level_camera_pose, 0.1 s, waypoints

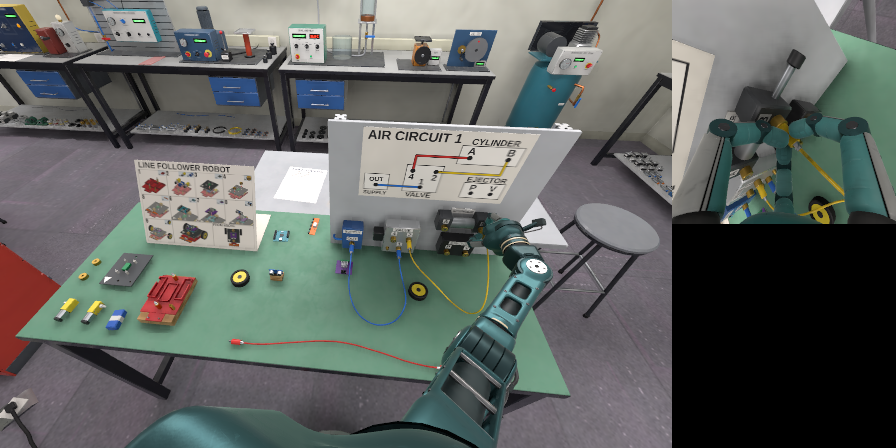R 442 600 544, 7 67 74, -7 74 -67, 7, tips 0 -4 129, 13 8 137, -14 8 137. Base. Head 41 46. Camera 772, 0 72 70, 100 0 0
R610650386507567574493574433007t500500500i500500500m500500500 B500500500 E500500

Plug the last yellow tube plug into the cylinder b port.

R610650385507567574494574433015t500494501i504502500m496502500 E499500
